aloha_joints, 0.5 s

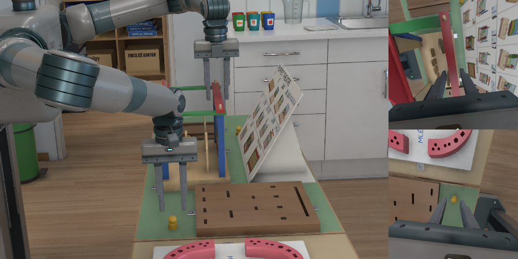R joints 104 65 -124 129 -99 69 -25, 446 -347 41, 0 0 -100, -100 0 0, 41. L joints 102 22 -94 100 100 -89 -13, 581 47 206, 0 0 -100, 100 0 0, 42. Torso joints 659. Base. Camera 501 -1658 660, 0 95 -31, 100 -2 -4
[1.773, 0.383, -1.642, 1.743, 1.752, -1.546, -0.222, 0.33, 1.823, 1.127, -2.173, 2.253, -1.732, 1.210, -0.444, 0.32, 0.659, 0.000, 0.000, 0.000]

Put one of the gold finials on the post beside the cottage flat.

[1.773, 0.383, -1.642, 1.742, 1.752, -1.546, -0.223, 0.33, 1.737, 1.115, -2.160, 2.241, -1.802, 1.179, -0.417, 0.32, 0.659, 0.000, 0.000, 0.000]
